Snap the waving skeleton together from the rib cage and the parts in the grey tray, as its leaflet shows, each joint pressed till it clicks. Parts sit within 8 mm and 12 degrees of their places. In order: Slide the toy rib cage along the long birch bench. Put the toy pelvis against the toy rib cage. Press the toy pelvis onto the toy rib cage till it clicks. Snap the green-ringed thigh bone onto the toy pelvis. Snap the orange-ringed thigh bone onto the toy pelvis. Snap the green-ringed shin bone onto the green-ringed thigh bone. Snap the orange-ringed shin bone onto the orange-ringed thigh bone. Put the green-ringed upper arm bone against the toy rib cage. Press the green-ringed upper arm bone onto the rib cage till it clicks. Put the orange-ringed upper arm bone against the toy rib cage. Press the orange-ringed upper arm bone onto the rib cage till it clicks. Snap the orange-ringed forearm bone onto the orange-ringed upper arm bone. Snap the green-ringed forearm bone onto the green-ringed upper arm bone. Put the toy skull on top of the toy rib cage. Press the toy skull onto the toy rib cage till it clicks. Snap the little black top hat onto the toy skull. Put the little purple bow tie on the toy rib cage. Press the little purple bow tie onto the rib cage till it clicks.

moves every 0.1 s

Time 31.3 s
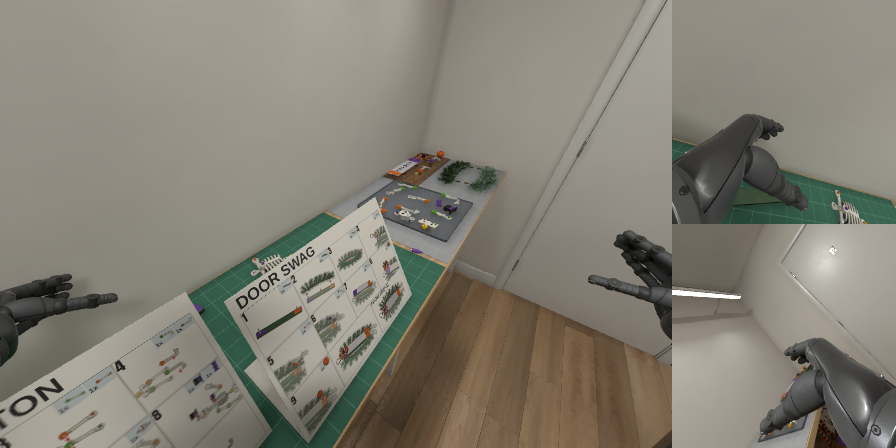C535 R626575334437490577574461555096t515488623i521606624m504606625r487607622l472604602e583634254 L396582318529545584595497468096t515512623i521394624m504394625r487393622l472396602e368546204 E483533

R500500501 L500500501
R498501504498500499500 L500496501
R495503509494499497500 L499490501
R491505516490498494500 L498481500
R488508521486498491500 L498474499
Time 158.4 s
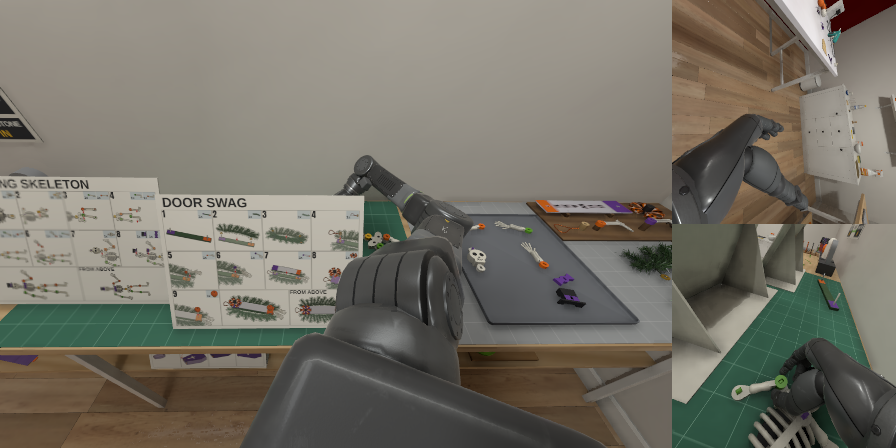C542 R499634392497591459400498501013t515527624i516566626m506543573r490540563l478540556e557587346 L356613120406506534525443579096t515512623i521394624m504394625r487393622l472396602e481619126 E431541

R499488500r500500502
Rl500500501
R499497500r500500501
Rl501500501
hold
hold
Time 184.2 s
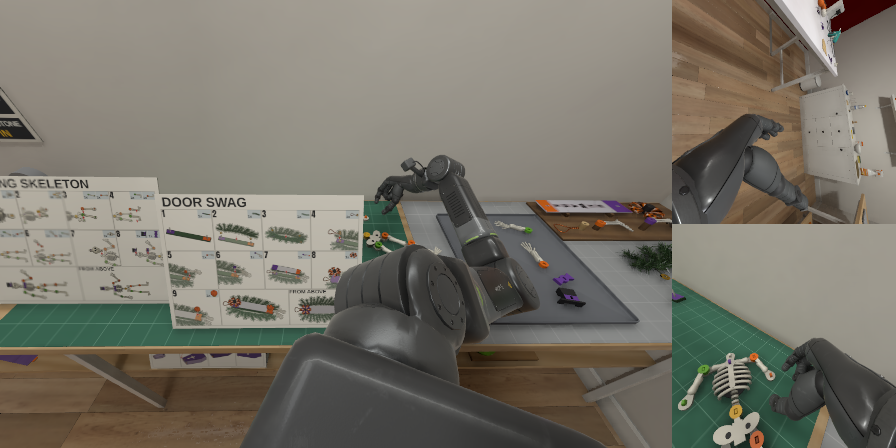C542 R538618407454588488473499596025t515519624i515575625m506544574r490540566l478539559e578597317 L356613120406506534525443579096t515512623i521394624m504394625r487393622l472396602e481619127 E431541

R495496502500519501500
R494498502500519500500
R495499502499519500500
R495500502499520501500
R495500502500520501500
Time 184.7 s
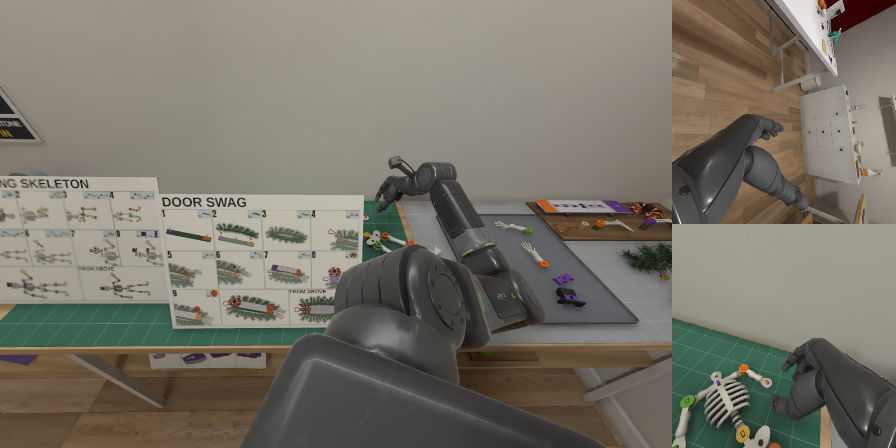C542 R536618409452588503505500600025t515519624i515575625m506544574r490540566l478539559e579600312 L356613120406506534525443579096t515512623i521394624m504394625r487393622l472396602e481619127 E431541

R494500502500519501500
R494499503500519500500
R494499503500519501500
R494499502500519501500
R494499502500516501500
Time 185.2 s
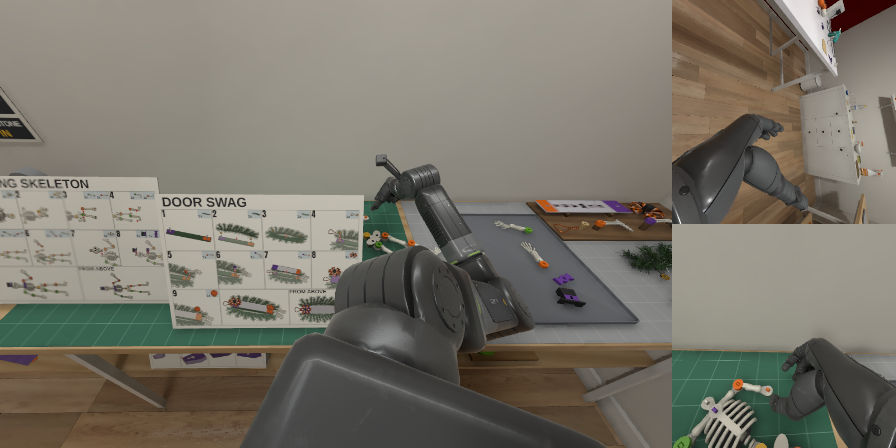C542 R534618410454587518535500594025t515519624i515575625m506544574r490540566l478539559e576604311 L356613120406506534525443579096t515512623i521394624m504394625r487393622l472396602e481619127 E431541

R495499501500512500500
R497499501
R498500500500503500500
hold
hold
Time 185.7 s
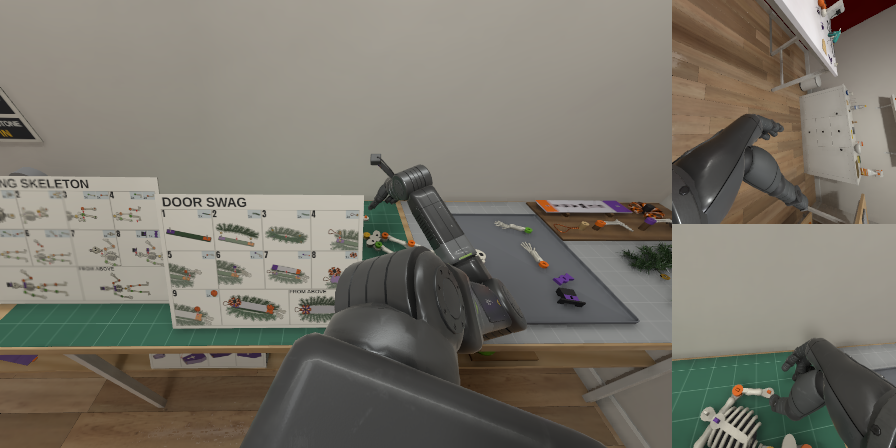C542 R533618411455587522543500590025t515519624i515575625m506544574r490540566l478539559e574606311 L356613120406506534525443579096t515512623i521394624m504394625r487393622l472396602e481619127 E431541

hold
B500500497
B500498489
B499496476
B499494463
B499493451
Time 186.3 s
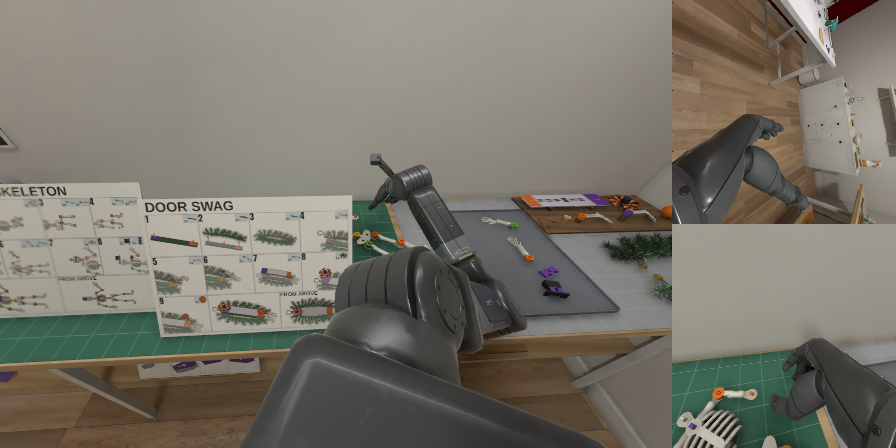C542 R533618411455587522543500590025t515519624i515575625m506544574r490540566l478539559e576606311 L356613120406506534525443578096t515512623i521394624m504394625r487393622l472396602e480619127 E431541

B499491440
B498490432
B498489427
B498489422
B497489421
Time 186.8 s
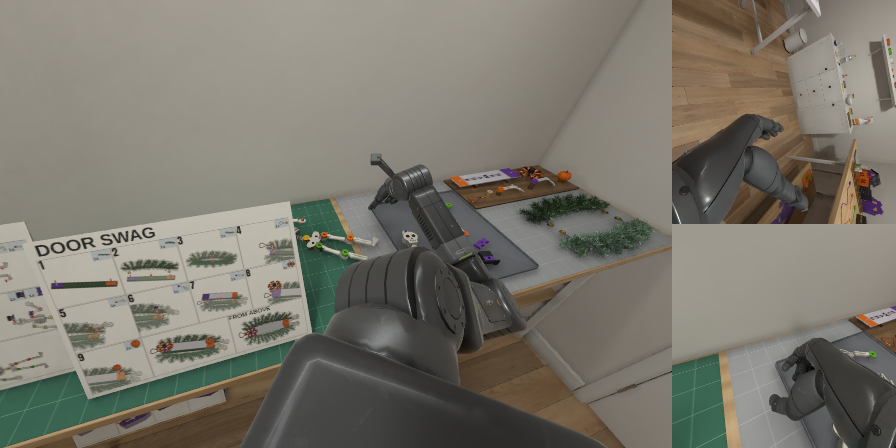C542 R533618411455587522543500590025t515519624i515575625m506544574r490540566l478539559e574606311 L356613120406506534525443579096t515512623i521394624m504394625r487393622l472396602e481619127 E431541

R499499500 B497488420
B498488423
B498490428
B498491434
B499492445
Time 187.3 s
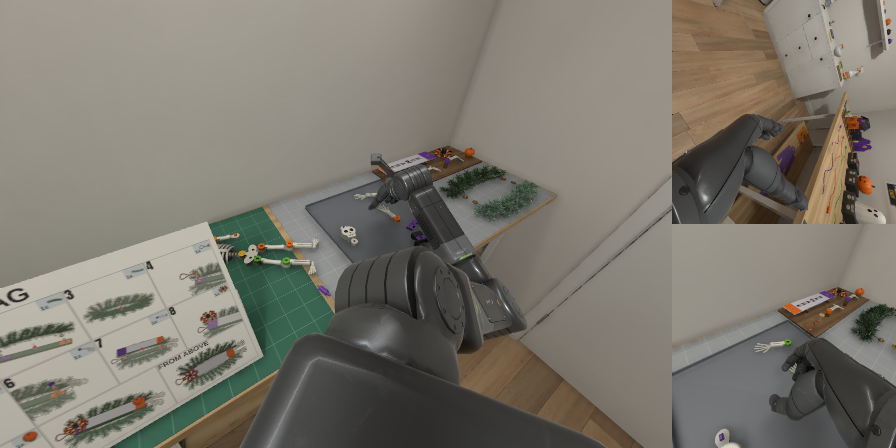C542 R533618411455587521543500590025t515519624i515575625m506544574r490540566l478539559e574606311 L356613120406506534525443579096t515512623i521394624m504394625r487393622l472396602e481619126 E431541

B499493456
B499495467
B499497480
B500499492
hold
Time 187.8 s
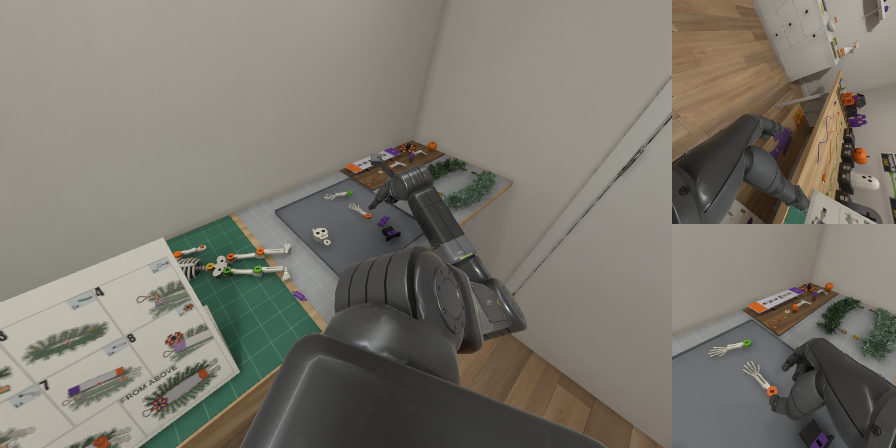C542 R533618411455587521543500590025t515519624i515575625m506544574r490540566l478539559e574606311 L356613120406506534525443579096t515512623i521394624m504394625r487393622l472396602e481619127 E431541

hold
hold
hold
R499507500
R499514500
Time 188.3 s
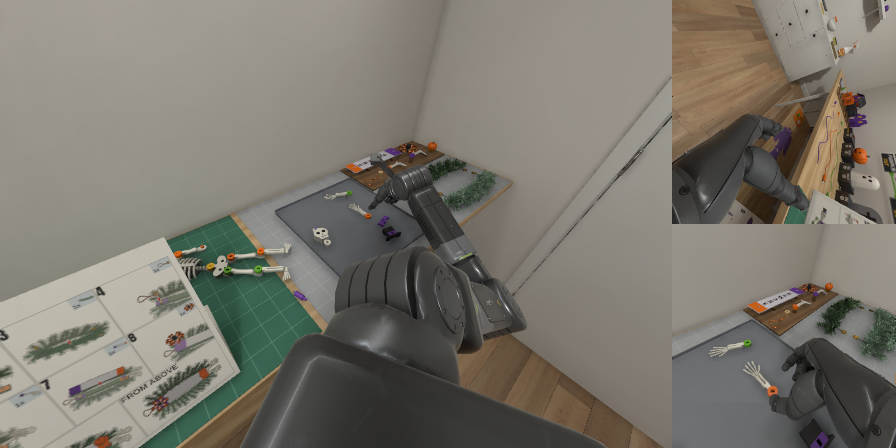C542 R533618411455587522543500590025t515519624i515575625m506544574r490540566l478539559e574606311 L356613120406506534525443579096t515512623i521394624m504394625r487393622l472396602e481619127 E431541

R499521499
R499521499
R499516500
R499508500
hold
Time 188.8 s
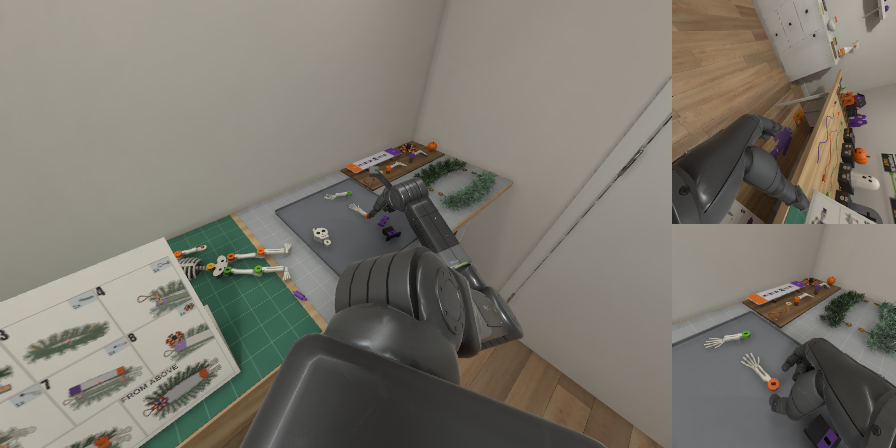C542 R533626411455587521543500590025t515519624i515575625m506544574r490540566l478539559e573609308 L356613120406506534525443579096t515512623i521394624m504394625r487393622l472396602e481619127 E431541

R500500500
hold
hold
hold
R494507504499500499500t500505500i500496500
R489515508499501499500
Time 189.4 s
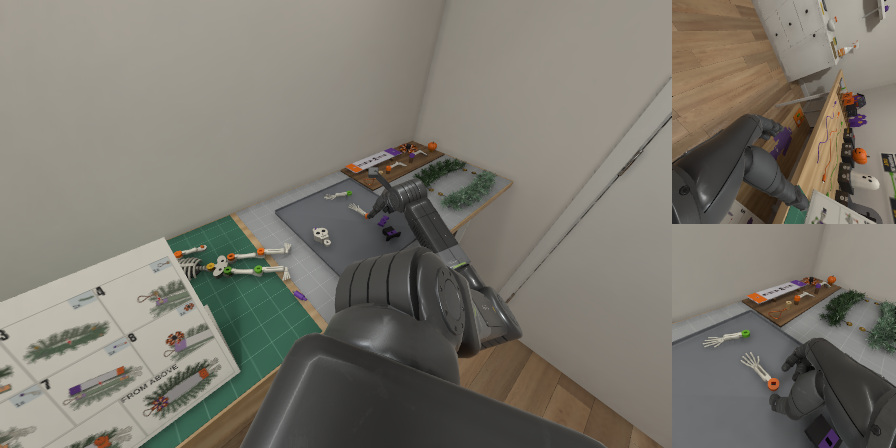C542 R532628411456587521543500590023t515521624i515574625m506544574r490540566l478539559e572609309 L356613120406506534525443579096t515512623i521394624m504394625r487393622l472396602e481619127 E431541

R490518507i500496500
R495515504t500504500i500496500
R499509501t500503500i500496500
Rt500503500i500496500
R499501499t500503500i500496500
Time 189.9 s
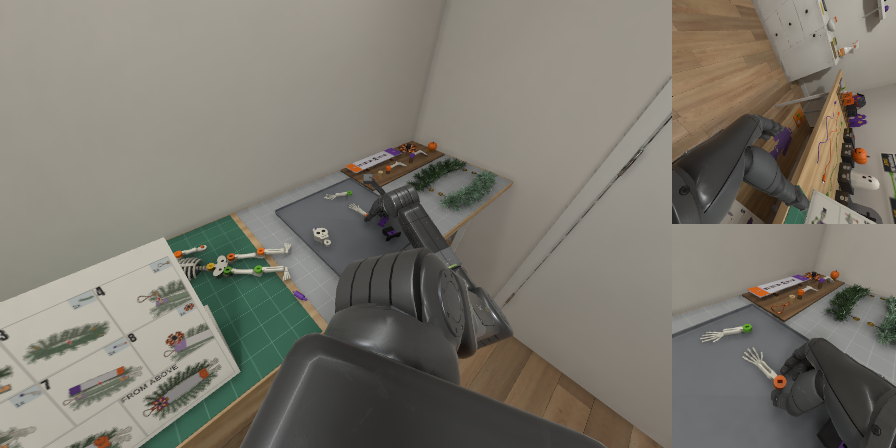C542 R531633413456587521544500590015t515526624i515568625m506544574r490540566l478539559e570611309 L356613120406506534525443579096t515512623i521394624m504394625r487393622l472396602e481619127 E431541

Rt500503500i500496500
Rt500504500i500496500
Rt500504500i500495500
Rt500504500i500495500
Rt500501500i500497500
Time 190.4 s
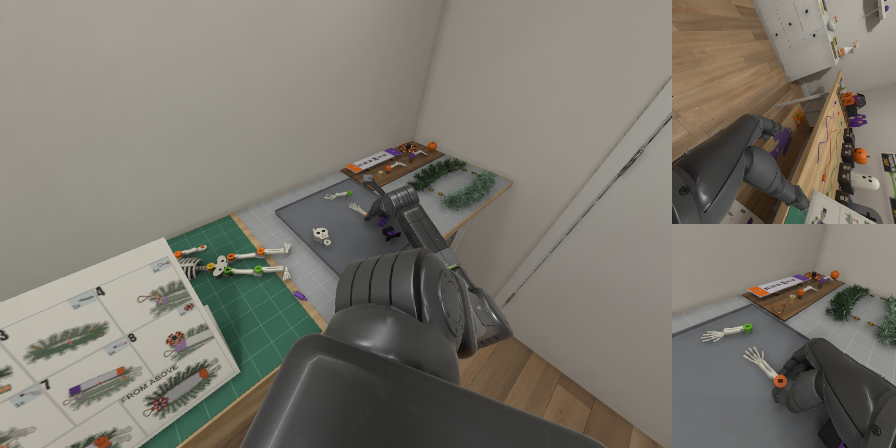C542 R531633413456587521544500590009t515530625i515564626m506544574r490540566l478539559e570612309 L356613120406506534525443579096t515512623i521394624m504394625r487393622l472396602e481619127 E431541

Rt501505498i501494498r500500499
Rt501512497i502488496m500500497r500500497l501500498
Rt502517495i503483494
R498493501i502485495m500500497r500500497l501501497
R496482501t501517494i502483494m500500497r500500497l501500497
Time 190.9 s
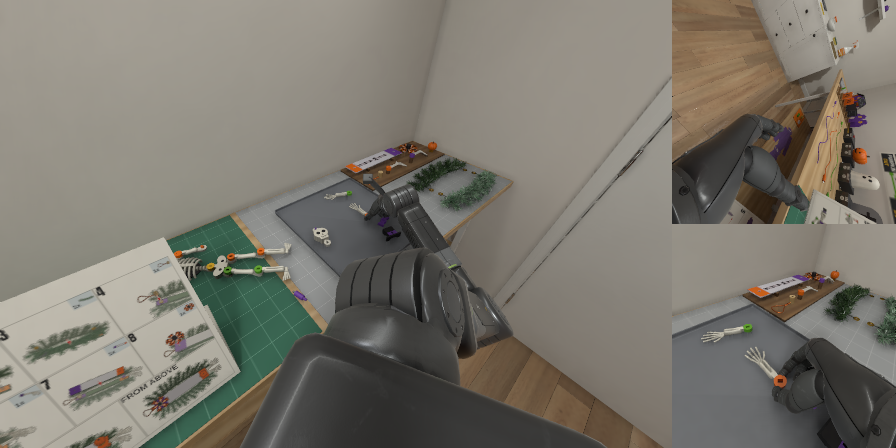C542 R530632413456587521544500590007t516531624i515562625m506544571r490540563l479540557e570611309 L356613120406506534525443579096t515512623i521394624m504394625r487393622l472396602e481619127 E431541

R487469503500499500500m500500497r500500497e504489514
R475461504m500500497r500500497l500500498
R461461506500498500500t501516495m500500497r500500497l500500498
R452469506500497500500
R445480505500497500500m500500497r500501498l500501498e485491532
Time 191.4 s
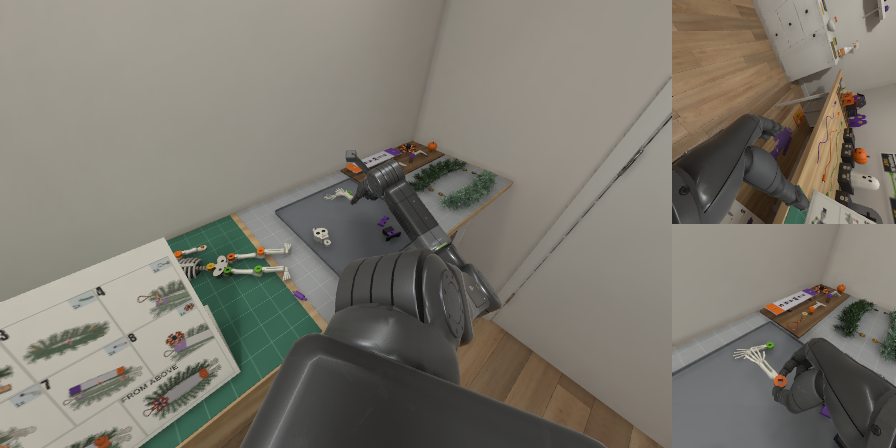C542 R516617414455587520541500591006t515532624i515562625m506544567r491540559l479539553e568607320 L356613120406506534525443579096t515512623i521394624m504394625r487393622l472396602e481619127 E431541

R442490503500497500500
R440496500500497500500m500500497r499501498
R440498497500496500500
R440499495m500501498r499501499l500501499e479493526
R441499493500497500500
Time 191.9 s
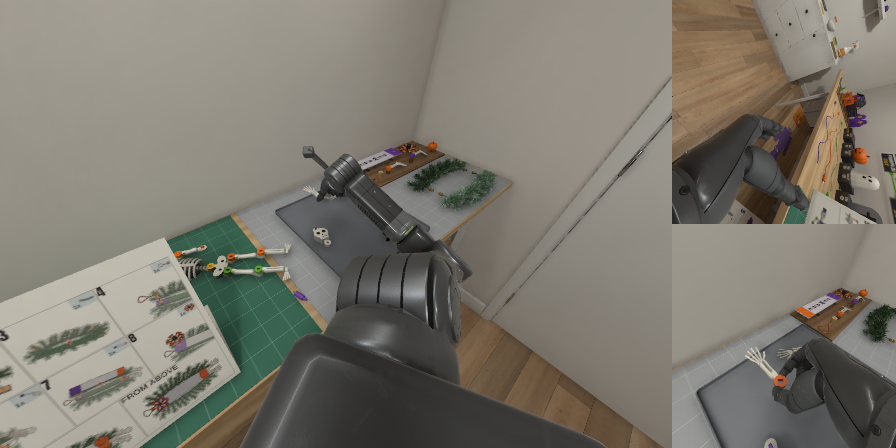C542 R488615413455587518537500593007t515532624i515562625m506545563r490541557l478541552e558604333 L356613120406506534525443579096t515512623i521394624m504394625r487393622l472396602e481619127 E431541

R441499490500497500500
R441499488500496500500r500502499
R442500485500496500500
R443499484500497500500e472490522
R444499481500497500500e470491520
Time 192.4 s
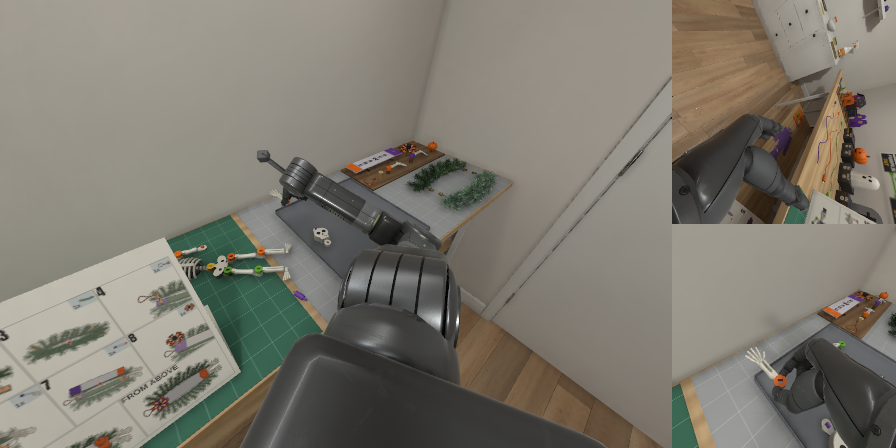C542 R464616407454587516532500595007t515532624i515562625m506545563r490543556l478541551e545600344 L356613120406506534525443579096t515512623i521394624m504394625r487393622l472396602e482619126 E431541

R444499479500497500500e466494517
R446500476499497501500e462501512
R446499475499496501500
R447500472500496500500
R448500470500496500500
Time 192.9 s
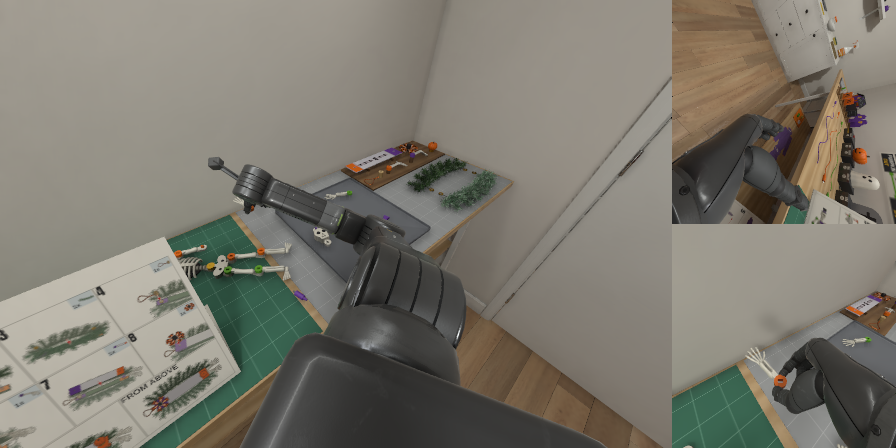C542 R436615394453587513527500596007t515532624i515562625m506545563r490543556l478541551e527600350 L356613120406506534525443579096t515512623i521394624m504394625r487393622l472396602e482619126 E431541

R449503468500497500500
R452507467500497501500
R455515466500497501500
R460525467500497500500e469515484
R469531474e478513485
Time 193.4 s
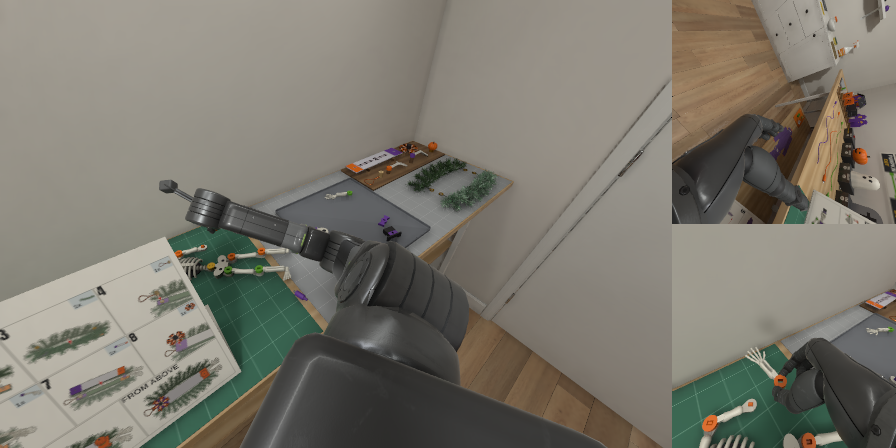C542 R415622378453587511523500597007t515532624i515562625m506545563r490543556l478541551e508607345 L356613120406506534525443579096t515512623i521394624m504394625r487393622l472396602e482619127 E431541

R480531483
R491523492500499501500
R497512498
R500504500
hold
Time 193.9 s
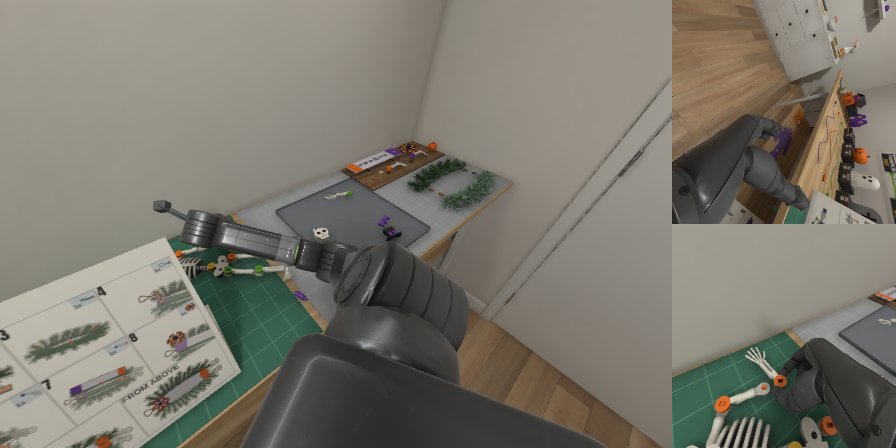C542 R412630375452587510521500598007t515532624i515562625m506545563r490543556l478541551e505611341 L356613120406506534525443579096t515512623i521394624m504394625r487393622l472396602e482619127 E431541

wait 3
R501500501
hold
hold
R500499501
hold
hold
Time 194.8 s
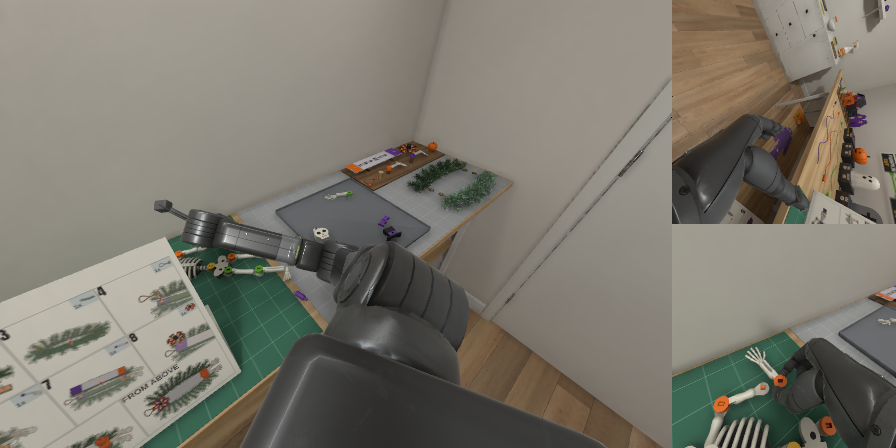C542 R412630375452587510522500598007t515532624i515562625m506545563r490543556l478541551e506611341 L356613120406506534525443579096t515512623i521394624m504394625r487393622l472396602e482619127 E431541

hold
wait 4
R493501499
R486502498501498501500
R481503497502497501500
R483503498502497502500
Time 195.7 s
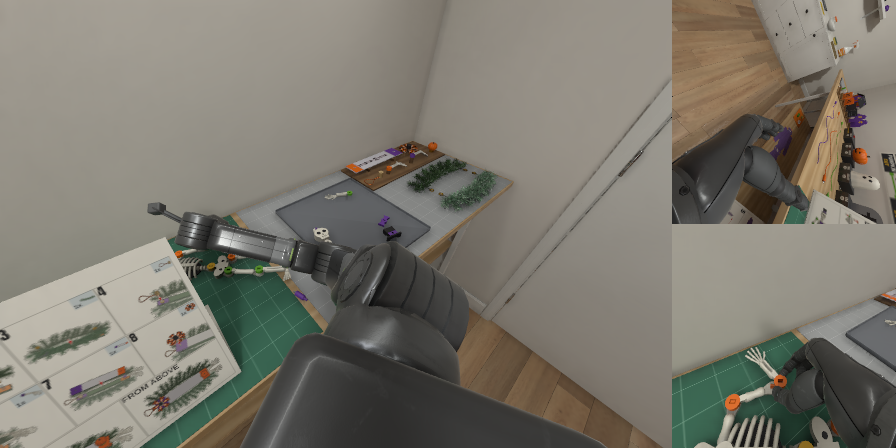C542 R407631374451586511519499598007t515532624i515562625m506545563r490543556l478541551e503611340 L356613120406506534525443579096t515512623i521394624m504394625r487393622l472396602e482619127 E431541

R488503499
R495505500
R499505501
R501506500
R500507500500499500500
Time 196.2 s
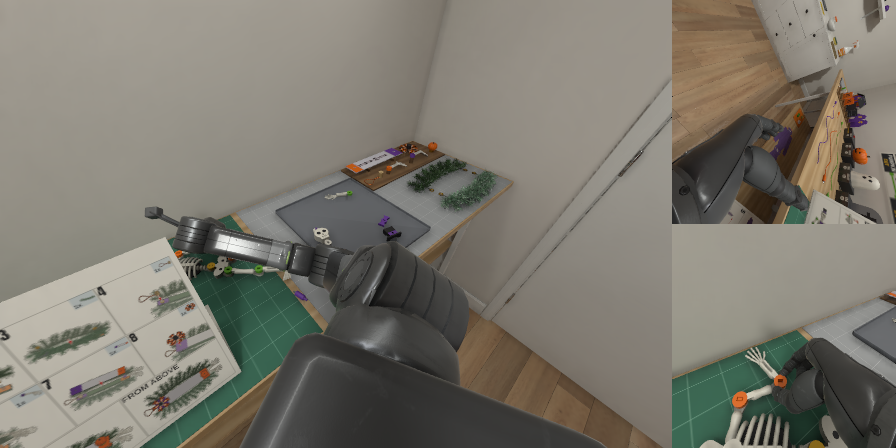C542 R405633374450586510518499598007t515532624i515562625m506545563r490543556l478541551e501612339 L356613120406506534525443579096t515512623i521394624m504394625r487393622l472396602e482619127 E431541

R500509500
R500509501500499500500
R500510500
R500505500500501499500t499516495
R500499500
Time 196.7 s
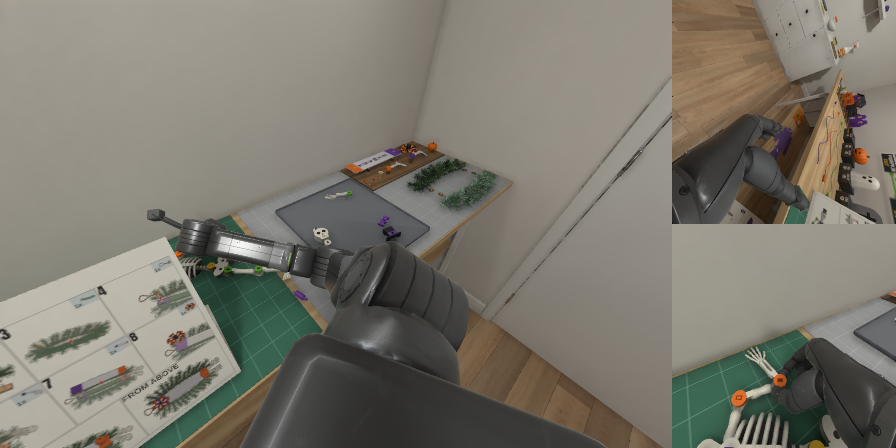C542 R405633374449585511518498598007t516532624i515562625m506545563r490543556l478541551e502612339 L356613120406506534525443578096t515512623i521394624m504394625r487393622l472396602e482619127 E431541

R499496500
R499494500499501499500
R500494500
hold
hold
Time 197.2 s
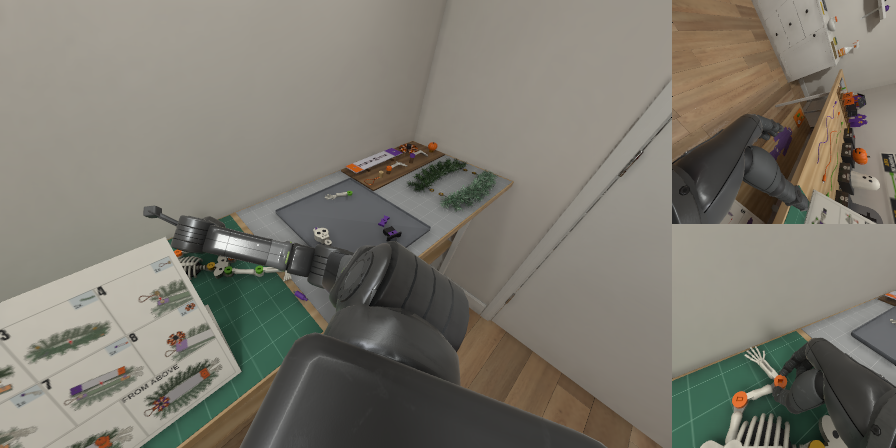C542 R405632374450586511519499598007t515531624i515562625m506545563r490543556l478541551e501612339 L356613120406506534525443579096t515512623i521394624m504394625r487393622l472396602e482619127 E431541

R500499501
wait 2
R500503500t500509498i501492498e501498502
R500505500t501500500i500499500
R500505501t500499500i500501500
R500502501t500498500i500501500
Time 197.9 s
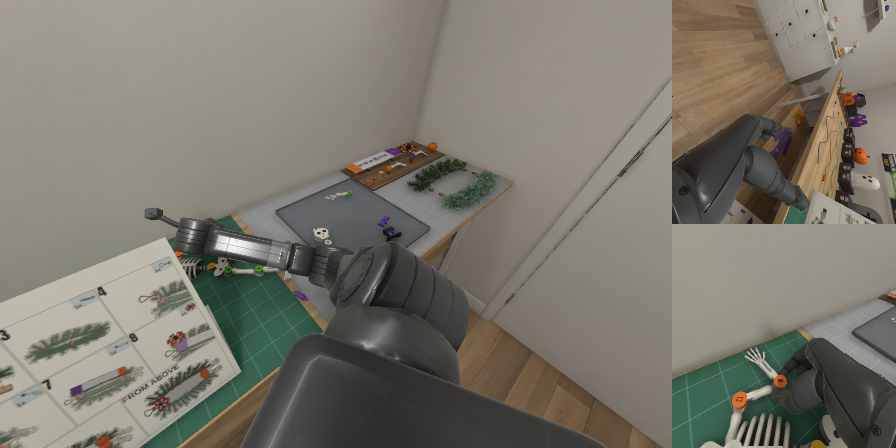C542 R405633374450586511519499598010t515530624i515563626m506545563r490543556l478541551e501612339 L356613120406506534525443579096t515512623i521394624m504394625r487393622l472396602e482619127 E431541

Rt500498500i500502500
R500498501t500498500i500503500
R501488503t500492500i500509500m500498503r500499504l500499502
R504476508t500491500i500509500m500499503l501498505
R512467519500501500500m500499508r500498507
R520466530499501499500i500503500m500499507l500499502
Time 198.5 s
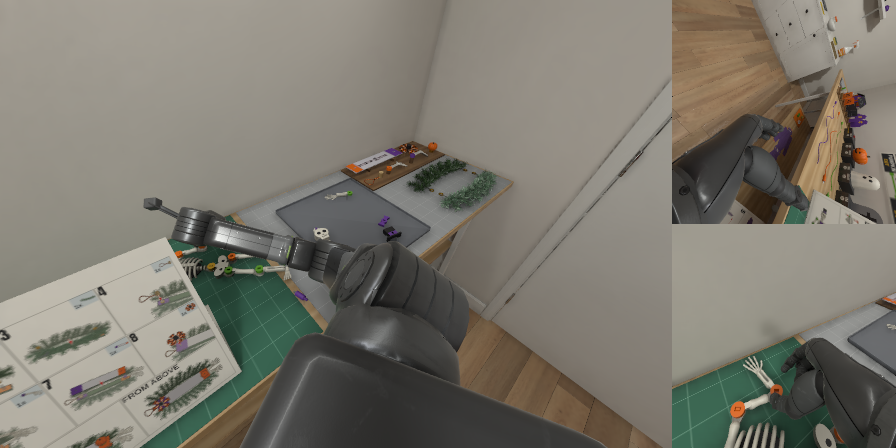C542 R407626377450586511519498598023t515521624i515573626m506544566r490542560l479539555e502609341 L356613120406506534525443579096t515512623i521394624m504394625r487393622l472396602e482619127 E431541

R528471539499502498500m500500507r500500503l500500502
R532480543m500500504r500500502e524481519
R536491544500502498500r500500502e530483517
R539496545500502498500l500500502
R540500543499502498500r500500502
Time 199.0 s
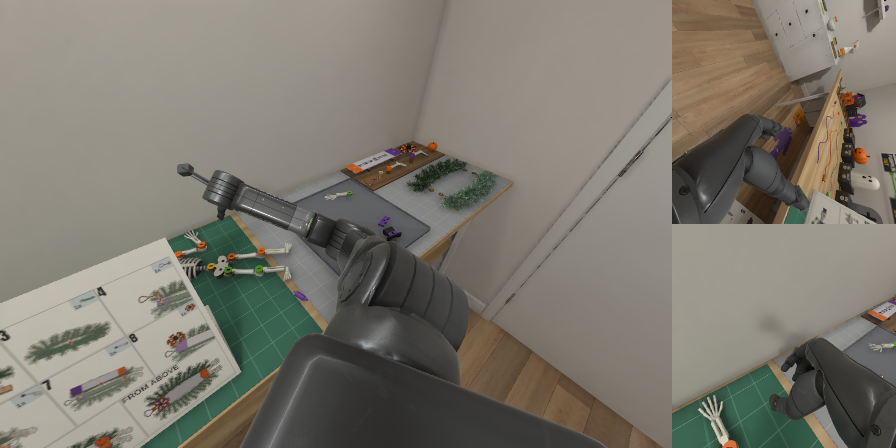C542 R420618394453587512522499598024t515519624i515574626m506543574r490541564l478539557e513601349 L356613120406506534525443579096t515512623i521394624m504394625r487393622l472396602e482619126 E431541

R542499542499502498500r500499501
R544499540499502498500l501500501
R545499538500502498500
R546500536500502498500e534482506
R547500535500502498500
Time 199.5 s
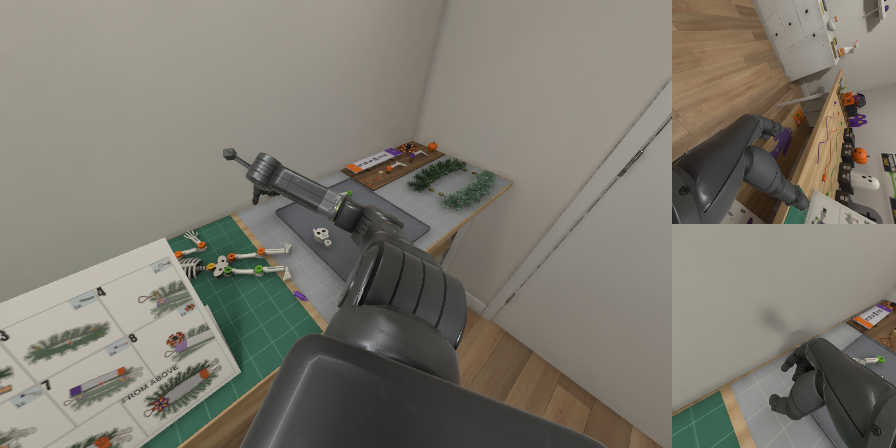C542 R443618415456589512525499597024t515519624i515574626m506543574r490540566l479539559e528595353 L356613120406506534525443579096t515512623i521394624m504394625r487393622l472396602e482619126 E431541

R549499533499502498500
R550499531499502498500
R551499528499502498500
R551500527499502498500
R552499525500502498500
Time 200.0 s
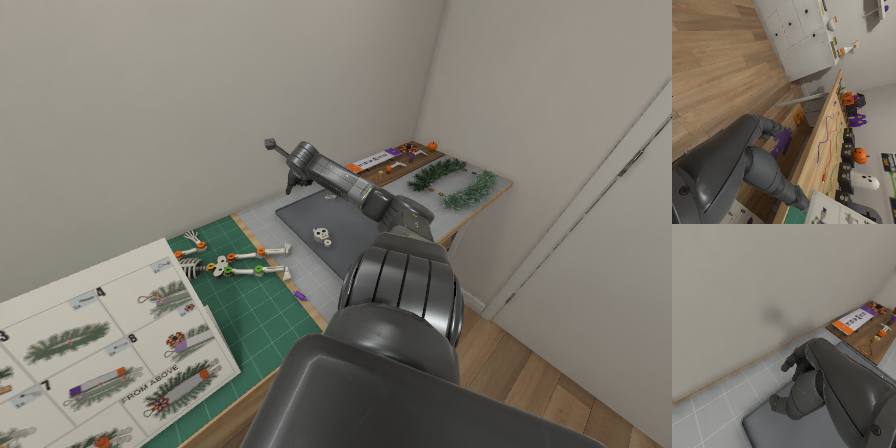C542 R466618430458590512528500596024t515519624i515574626m506543574r490540566l479539559e541589353 L356613120406506534525443579096t515512623i521394624m504394625r487393622l472396602e482619126 E431541

R552500523500502498500
R554500520499502498500
R554500519499502498500
R555500517499502497500
R555502515
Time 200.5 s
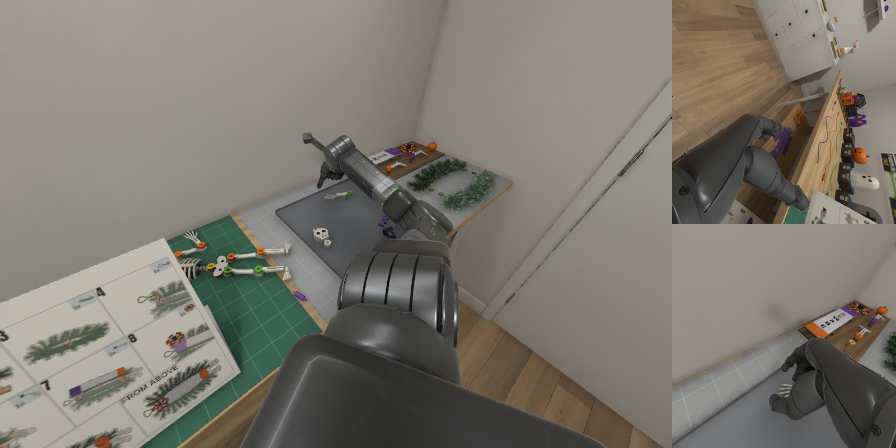C542 R492618441461591512530500595024t515519624i515574626m506543574r490540566l479539559e550590349 L356613120406506534525443579096t515512623i521394624m504394625r487393622l472396602e482619126 E431541

R555506513500502498500
R554512511500502498500e515504490
R544517508500502498500
R532519505
R517515502500501499500
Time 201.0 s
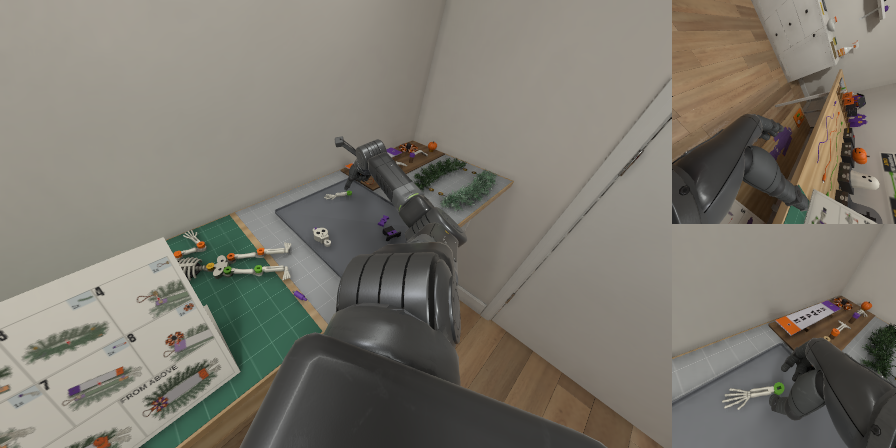C542 R515624446464592512532500595025t515519624i515574626m506543574r490540566l479539559e555592345 L356613120406506534525443579096t515512623i521394624m504394625r487393622l472396602e481619126 E431541

R506509500
hold
hold
hold
R499499500
hold
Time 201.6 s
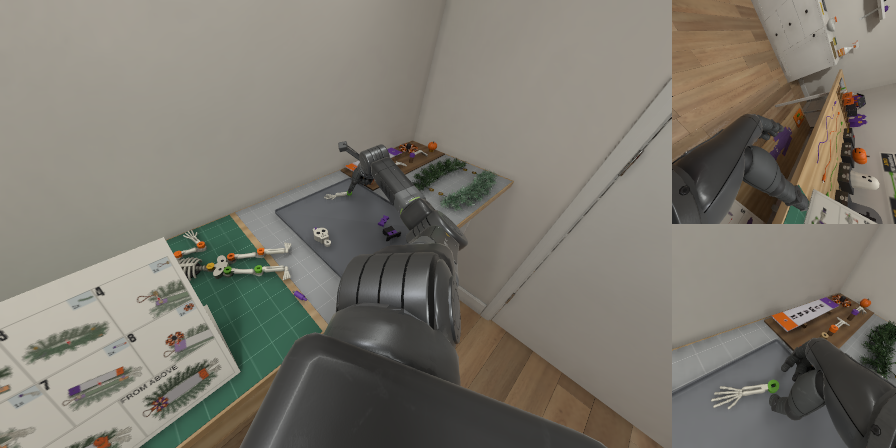C542 R517627446464593512533500594025t515519624i515574626m506543574r490540566l479539559e556593344 L356613120406506534525443579096t515512623i521394624m504394625r487393622l472396602e481619126 E431541

R497503500t500505500i500494500
R493510501500501499500
R492515501t500505500i500494500
R494516501t500504500i500494500
R497511500t500504500i500494500
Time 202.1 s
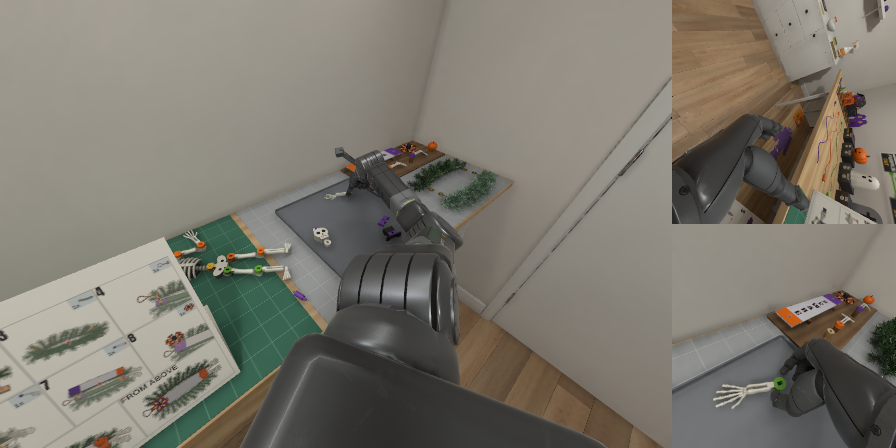C542 R515632447465593513534500594015t515525624i515566626m506543574r490540566l479539559e554594344 L356613120406506534525443579096t515512623i521394624m504394625r487393622l472396602e482619126 E431541

R499506499t500504500i500494500
Rt500504500i500494500
Rt500504500i500494500
Rt500502500i500497500
Rt500506498i501493497
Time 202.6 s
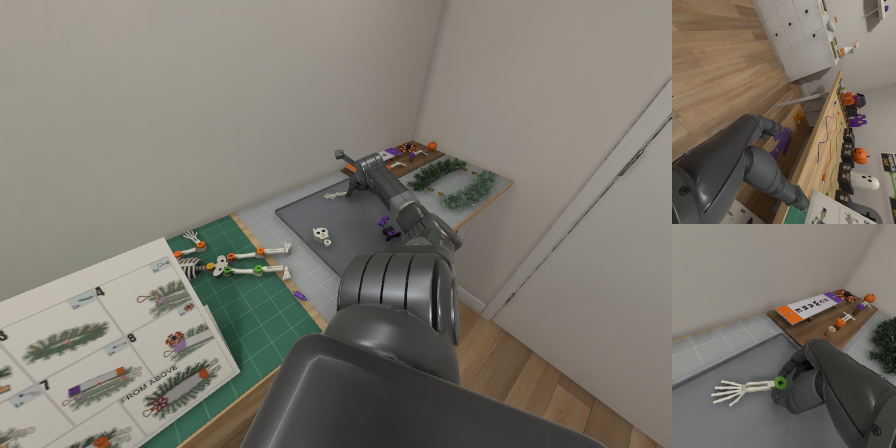C542 R515633446465593513534500594009t515528625i515561626m506543574r490540566l479539559e554594344 L356613120406506534525443579096t515512623i521394624m504394625r487393622l472396602e481619126 E431541

Rt501513496i502487495m500500497r500500497l500500498
Rt501518494i503482493
Ri503484494m500500497r500500497l501500497
Ri503483494m500500497r500500497
Rt502517495m500500497r500500497l501501498
